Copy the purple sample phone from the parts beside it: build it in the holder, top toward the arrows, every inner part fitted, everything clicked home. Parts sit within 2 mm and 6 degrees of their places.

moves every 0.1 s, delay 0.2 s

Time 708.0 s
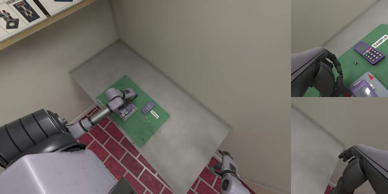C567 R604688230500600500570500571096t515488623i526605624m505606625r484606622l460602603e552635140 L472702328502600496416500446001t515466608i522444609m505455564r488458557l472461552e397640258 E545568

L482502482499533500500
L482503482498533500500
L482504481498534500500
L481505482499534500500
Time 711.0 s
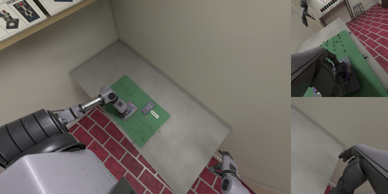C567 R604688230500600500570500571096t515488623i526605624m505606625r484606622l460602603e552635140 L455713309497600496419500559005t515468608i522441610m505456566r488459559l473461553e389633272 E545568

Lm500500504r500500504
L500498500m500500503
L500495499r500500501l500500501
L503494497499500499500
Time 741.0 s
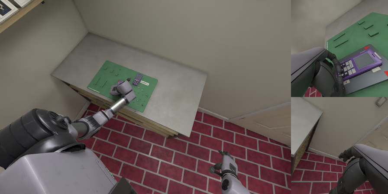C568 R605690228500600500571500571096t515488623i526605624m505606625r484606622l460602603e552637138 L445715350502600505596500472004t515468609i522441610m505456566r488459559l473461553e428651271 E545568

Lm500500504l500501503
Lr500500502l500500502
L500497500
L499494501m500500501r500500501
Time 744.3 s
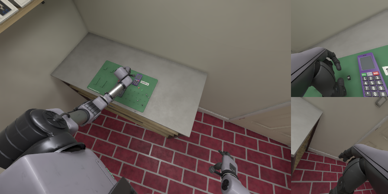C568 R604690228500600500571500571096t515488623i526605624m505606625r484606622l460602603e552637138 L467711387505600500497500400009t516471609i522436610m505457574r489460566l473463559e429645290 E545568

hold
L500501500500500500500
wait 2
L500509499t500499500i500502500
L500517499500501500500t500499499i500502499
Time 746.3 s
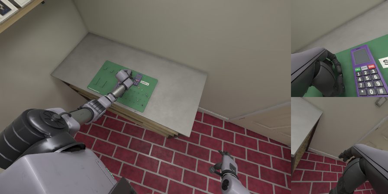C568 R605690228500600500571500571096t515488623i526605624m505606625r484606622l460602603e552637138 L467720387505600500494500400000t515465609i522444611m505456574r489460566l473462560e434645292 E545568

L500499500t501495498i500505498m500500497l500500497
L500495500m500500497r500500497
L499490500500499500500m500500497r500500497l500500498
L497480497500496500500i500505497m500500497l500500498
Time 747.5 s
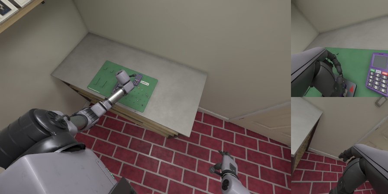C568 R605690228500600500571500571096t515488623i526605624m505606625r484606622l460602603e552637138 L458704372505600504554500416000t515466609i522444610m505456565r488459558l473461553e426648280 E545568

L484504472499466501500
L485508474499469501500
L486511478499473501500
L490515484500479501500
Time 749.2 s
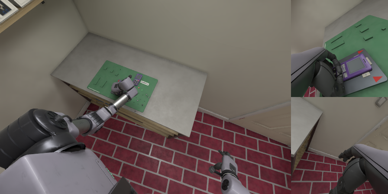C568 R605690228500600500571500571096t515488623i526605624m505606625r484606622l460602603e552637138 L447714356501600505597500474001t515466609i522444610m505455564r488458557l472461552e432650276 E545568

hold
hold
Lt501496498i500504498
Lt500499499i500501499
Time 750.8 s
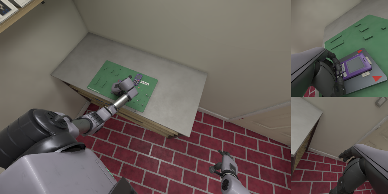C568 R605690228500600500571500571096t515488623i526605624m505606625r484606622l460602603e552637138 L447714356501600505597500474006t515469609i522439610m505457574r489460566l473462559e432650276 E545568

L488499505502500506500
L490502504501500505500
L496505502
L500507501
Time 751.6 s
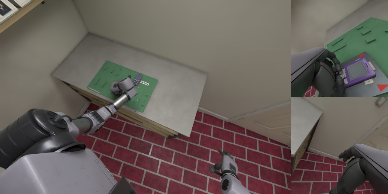C568 R605690228500600500571500571096t515488623i526605624m505606625r484606622l460602603e552637138 L444715358496600507596506474005t515467607i522439610m505457574r489460566l473462559e433650277 E545568

hold
Lt501503503
L499500499
L500495499500501501500
L505488499500506500500t501503503
L511482499500514500500t500501500
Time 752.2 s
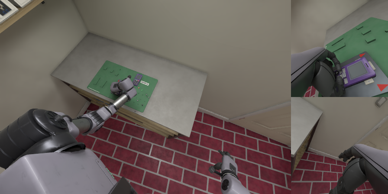C568 R604690228500600500571500571096t515488623i526605624m505606625r484606622l460602603e552637138 L443715357496600506596506474006t516468608i522439610m505457574r489460566l473462559e432650277 E545568

L516483500500522500500t500499499
L519488500500528499500
L522491500499532499500
L523493500499534499500
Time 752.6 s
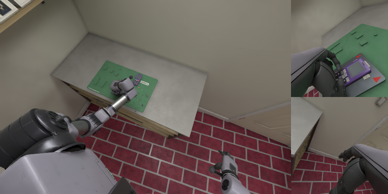C568 R604690228500600500571500571096t515488623i526605624m505606625r484606622l460602603e552637138 L449708357498600507587506451007t516470609i522439610m505457574r489460566l473462559e428651271 E545568

L525495501500534499500
L525496501500535499500
L525497501500535499500
L524498501499534499500
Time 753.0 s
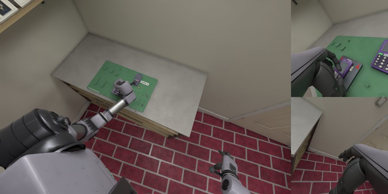C568 R604690228500600500571500571096t515488623i526605624m505606625r484606622l460602603e552637138 L459705358502600506554504416007t516469609i522439610m505457574r489460566l473462559e424651266 E545568

L524499501499534499500
L524500501499535499500
L524501501499534499500
L525501501499534499500
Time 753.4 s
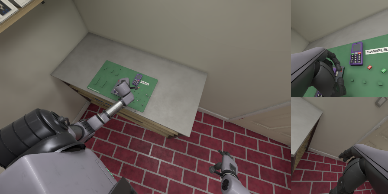C568 R605690228500600500571500571096t515488623i526605624m505606625r484606622l460602603e552637138 L470705358504600503506503400007t516469609i522439610m505457574r489460566l473462559e420650266 E545568

L525501501499534499500
L525502501499535499500
L524504501499534500500
L525505502499534500500
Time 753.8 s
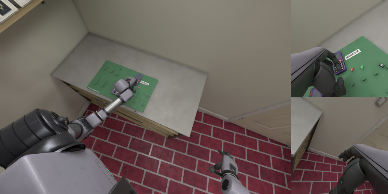C568 R605690228500600500571500571096t515488623i526605624m505606625r484606622l460602603e552637138 L480705358505600500457502410007t516469609i522439610m505457574r489460566l473462559e420649271 E545568

L523507501499531500500
L520508501499527500500
L515512501499520500500
L511514501499514499500
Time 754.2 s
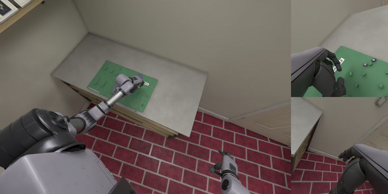C568 R605690228500600500571500571096t515488623i526605624m505606625r484606622l460602603e552637138 L490708358503600497421501439007t516469609i522439610m505457574r489460566l473462559e425648280 E545568

L505511500499508500500
L501507500
L500503500
hold
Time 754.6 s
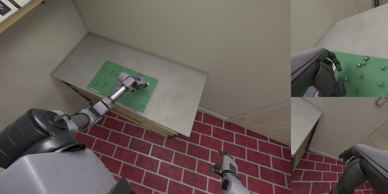C568 R604690228500600500571500571096t515488623i526605624m505606625r484606622l460602603e552637138 L494713358502600496411500454007t516469609i522439610m505457574r489460566l473462559e429647283 E545568

hold
L500509500
L500517499
L500517499
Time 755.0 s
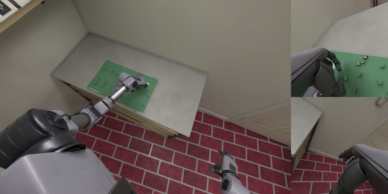C568 R604690228500600500571500571096t515488623i526605624m505606625r484606622l460602603e552637138 L494714358502600496411500455007t516469609i522439610m505457574r489460566l473462559e430647284 E545568

L500512499
L500507500
hold
hold
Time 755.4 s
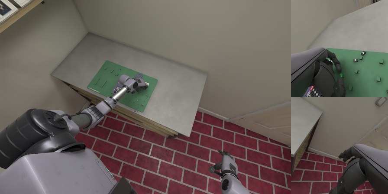C568 R604690228500600500571500571096t515488623i526605624m505606625r484606622l460602603e552637138 L494720358502600495411500455007t516469609i522439610m505457574r489460566l473462559e432648284 E545568

hold
Lt500497500i500504500
Lt499495500i499506500
hold
Lt500496499i500506499
Lt500501499i500502499
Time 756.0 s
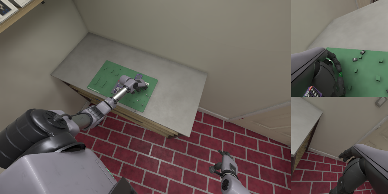C568 R605690228500600500571500571096t515488623i526605624m505606625r484606622l460602603e552637138 L494720358502600496411500455001t516466609i522443610m505457574r489460566l473462559e432648284 E545568

Lt501498498i500504497m500500499r500500499l500500499
Lt501497498i500504497m500500497r500500497l500500497
Lt501495498i500504498
L500498500m500500497r500500497
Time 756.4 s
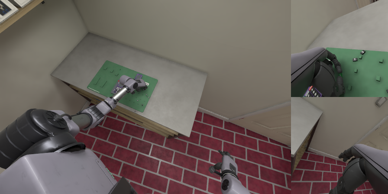C568 R604690228500600500571500571096t515488623i526605624m505606625r484606622l460602603e552637138 L494720358502600496411500455001t515466608i522445610m505457574r489460565l473462559e432648284 E545568

L500494500m500500497r500500497l500500498
L498486501500497500500m500500497l500500498
L494477501500491499500m500500497r500500497l500500498
L488475501500484500500m500500497l500500498
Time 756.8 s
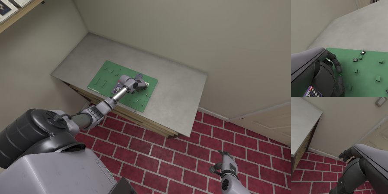C568 R605690228500600500571500571096t515488623i526605624m505606625r484606622l460602603e552637138 L494719358502600496411500455001t515466608i522444610m505457570r489460562l473462556e432648284 E545568

L481478500499476500500
L477483501500470500500m500500497r500499499l500499498
L475487501500467500500
L475490501500466500500
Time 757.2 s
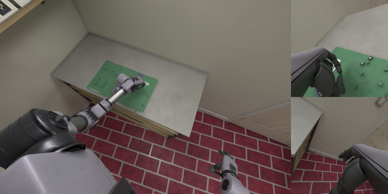C568 R605690228500600500571500571096t515488623i526605624m505606625r484606622l460602603e552637138 L488709358504600496427500431001t515466608i522444610m505456566r489460559l473462554e422648277 E545568

L475493501500465500500m500499499r500499499l500499499
L474495501500465500500
L474497501500465501500
L474498501500466501500
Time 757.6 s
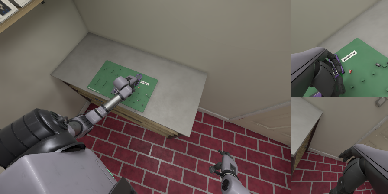C568 R605690228500600500571500571096t515488623i526605624m505606625r484606622l460602603e552637138 L477704359506600498469500405001t515466608i522444610m505456564r488459558l473461552e418649270 E545568

L474499501500465501500
L474501501500465501500
L475501501500465501500
L474502501500465501500
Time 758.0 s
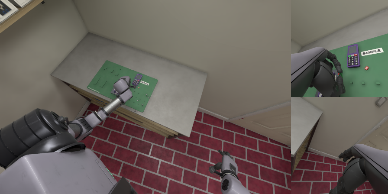C568 R604690228500600500571500571096t515488623i526605624m505606625r484606622l460602603e552637138 L466703359506600501519499402001t515466608i522444610m505456564r488458557l472461552e420649268 E545568

L474503501500465501500
L474504502500465501500
L474506502499465501500
L476507501499467501500
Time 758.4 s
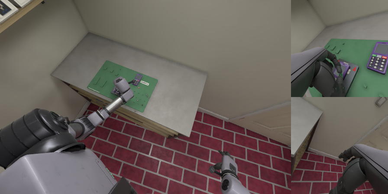C568 R604690228500600500571500571096t515488623i526605624m505606625r484606622l460602603e552637138 L455704360505600504565500424001t515466608i522444610m505456564r488458557l472461552e423650272 E545568

L479508501499471501500
L483511500499476501500
L487513501499482501500
L491515500499489501500
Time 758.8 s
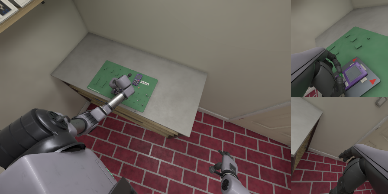C568 R605690228500600500571500571096t515488623i526605624m505606625r484606622l460602603e552637138 L445707361503600505591499460001t515466608i522444610m505456564r488458557l472461552e426649278 E545568

L496513500500495500500
L500509499
hold
L500501500
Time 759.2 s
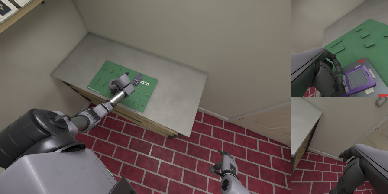C568 R604690228500600500571500571096t515488623i526605624m505606625r484606622l460602603e552637138 L442713361502600505596500473001t515466608i522444610m505456564r488458557l472461552e428648280 E545568

hold
hold
L500501501500499500500
L500503502
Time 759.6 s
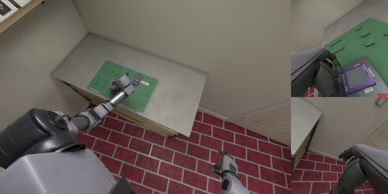C568 R604690228500600500571500571096t515488623i526605624m505606625r484606622l460602603e552637138 L442713361502600505596500473001t515466608i522444610m505456564r488458557l472461552e428648280 E545568

L500504501500499500500
L500504500
hold
L500501500
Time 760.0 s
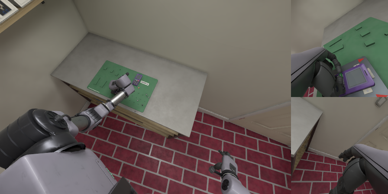C568 R604690228500600500571500571096t515488623i526605624m505606625r484606622l460602603e552637138 L442715361502600505597500475001t515466608i522444610m505456564r488458557l472461552e430648281 E545568

hold
hold
hold
Lt501497499i500504498
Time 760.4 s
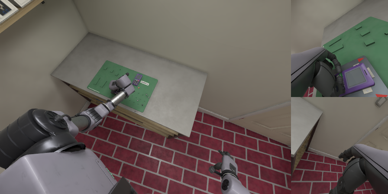C568 R604690228500600500571500571096t515488623i526605624m505606625r484606622l460602603e552637138 L442715361502600505597500474001t515466608i522444610m505456564r488458557l472461552e430648281 E545568

Lt500499499i500501499
Lt500501500i500499500
hold
Lt500502500i500498500
hold
Lt500504500i500497500
Li500497500
hold
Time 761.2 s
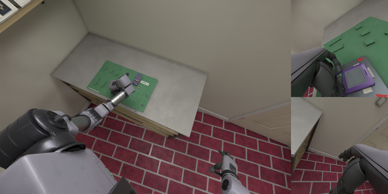C568 R605690228500600500571500571096t515488623i526605624m505606625r484606622l460602603e552637138 L442715361502600505597500474004t515468608i522442610m505456564r488458557l472461552e430648281 E545568

hold
L500499500
L500496500
L499494501500500501500i500498500m500501503r500501503l500501503
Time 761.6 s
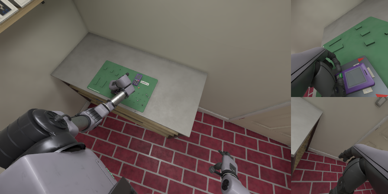C568 R605690228500600500571500571096t515488623i526605624m505606625r484606622l460602603e552637138 L442715361502600505597500474008t515471608i522440610m505456564r488458557l472461552e430648281 E545568

L493495503501500504500t500498500m500500506r500501505l500501505
L488498504501500506500i500499500m500501507r500501506
L490502503m500500506r500501505l500501504
L497505501m500500504l500501503
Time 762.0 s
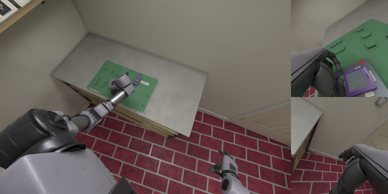C568 R605690228500600500571500571096t515488623i526605624m505606625r484606622l460602603e552637138 L439713362497600506597505474007t515469608i522438610m505456569r489459562l473462556e429648281 E545568

L500507500m500500503r500500502
L501508500
L500506500r500500501l500500501
Lt501501502
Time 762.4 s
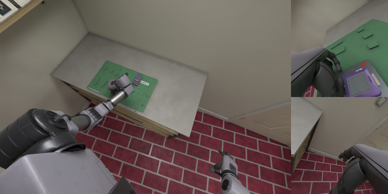C568 R605690228500600500571500571096t515488623i526605624m505606625r484606622l460602603e552637138 L438715363496600506597505474006t515468607i522438610m505457574r489460565l473463559e430648282 E545568

L499504499500499501500
Lt501501503
hold
L499503499t502502504
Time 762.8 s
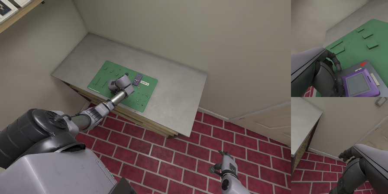C568 R605690228500600500571500571096t515488623i526605624m505606625r484606622l460602603e552637138 L438715363496600507597506475005t515468606i522438610m505457574r489460566l473463560e430648282 E545568

L499500499t502503504
L500495498500501500500
L503489495500507500500t501503503
L507484491500514501500t500501500
L511485486500522501500t499499499
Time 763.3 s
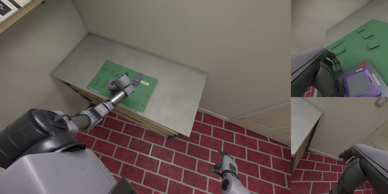C568 R604690228500600500571500571096t515488623i526605624m505606625r484606622l460602603e552637138 L439714362496600507596505473008t516470610i522438610m505457574r489460566l473463560e428648280 E545568

L514488483501528500500t499499498
L516491481501531500500
L516493479501532500500
L517495479501533500500
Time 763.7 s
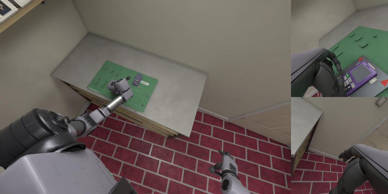C568 R605690228500600500571500571096t515488623i526605624m505606625r484606622l460602603e552637138 L444708356498600508581507442007t516470609i522438610m505457574r489460566l473463560e420650268 E545568

L517496479501534500500
L517497479500534500500
L517498479500534499500
L517499480501534499500
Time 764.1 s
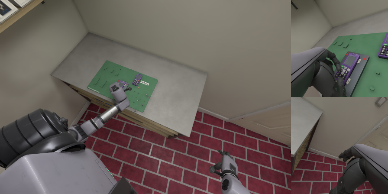C568 R605690228500600500571501571096t515488623i526605624m505606625r484606622l460602603e552637138 L451705348501600510545508411007t516470609i522438610m505457574r489460566l473463560e411648255 E545568

L517499480501534499500
L517500480500534498500
L517500480500533498500
L516501480500534499500
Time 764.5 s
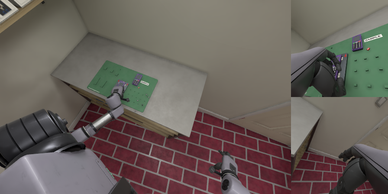C568 R605690228500600500571501571096t515488623i526605624m505606625r484606622l460602603e552637138 L458705339505599509498509400007t516470609i522438610m505457574r489460566l473463560e403644247 E545568

L517502479500534499500
L517502480500534498500
L517502481500534498500
L517503481500533498500
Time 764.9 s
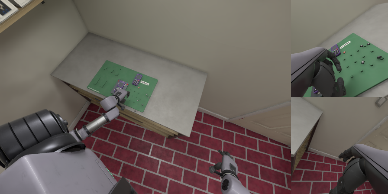C568 R605690228500600500571500571096t515488623i526605624m505606625r484606622l460602603e552637138 L466705330510599505450509414007t516470609i522438610m505457574r489460566l473463560e397641246 E545568

L517505480499534499500
L518506480499535499500
L518507481499534498500
L516508483499530498500
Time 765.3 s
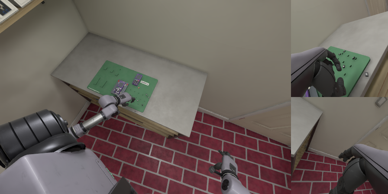C568 R605690228500600500571500571096t515488623i526605624m505606625r484606622l460602603e552637138 L473707321512599501415510448007t515470609i522438610m505457574r489460566l473463560e394640252 E545568

L514510485499526499500
L511513489498520499500
L508516492498514499500
L503512496499508500500
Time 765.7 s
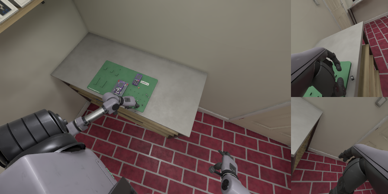C568 R604690228500600500571500571096t515488623i526605624m505606625r484606622l460602603e552637138 L479711314513599496402512486007t515470609i522438610m505457574r489460566l473463560e398642258 E545568

L501507498
L500503500
hold
hold
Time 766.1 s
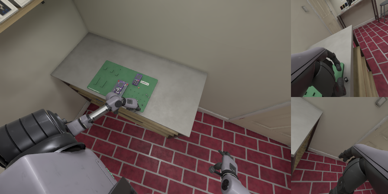C568 R604690228500600500571500571096t515488623i526605624m505606625r484606622l460602603e552637138 L481715312512599493401512496007t515470609i522438610m505457574r489460566l473463560e401644259 E545568

L499509500
L499517500
L500517500
L501513500
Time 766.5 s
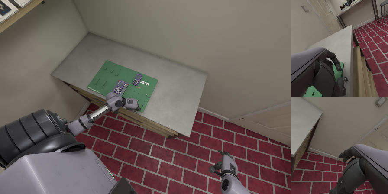C568 R604690228500600500571500571096t515488623i526605624m505606625r484606622l460602603e552637138 L480717312512599493401512496007t515470609i522438610m505457574r489460566l473463560e402644259 E545568

hold
hold
L499500500
hold
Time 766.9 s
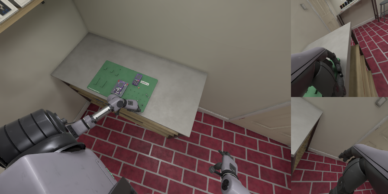C568 R605690228500600500571500571096t515488623i526605624m505606625r484606622l460602603e552637138 L481722312512599493401512496007t515470609i522438610m505457574r489460566l473463560e405645259 E545568

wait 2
Lt500497500i500504500
Lt500495500i500505500
Li500505500
Lt500496500i500505500
